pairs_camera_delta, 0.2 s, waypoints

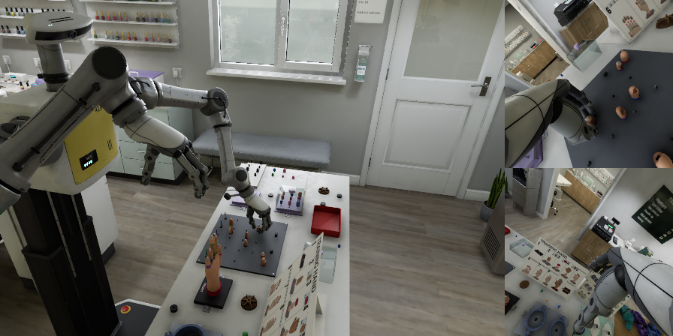R -159 28 716, -1 87 49, 97 13 -20, 104, tips 9 -10 133, 25 112 135, 7 113 135, -11 113 131. L 24 247 1457, -1 87 49, -87 -25 42, 24, tips 15 -31 134, 25 -71 135, 7 -71 135, -11 -43 71. Base. Camera 951, 1 -87 -49

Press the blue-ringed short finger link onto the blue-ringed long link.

R: position x=+0 y=+0 z=+0 | L: position x=+0 y=-1 z=+0 rotation rx=+0.0 ry=+0.6 rz=+0.4 grip=-9 thumb thumb_x=+1 thumb_y=-5 thumb_z=+0 index index_x=+0 index_y=+4 index_z=+0 middle middle_x=+0 middle_y=+4 middle_z=+0 ring ring_x=+0 ring_y=-1 ring_z=+0 | base forward=+0 left=+0 turn_left=+0.0
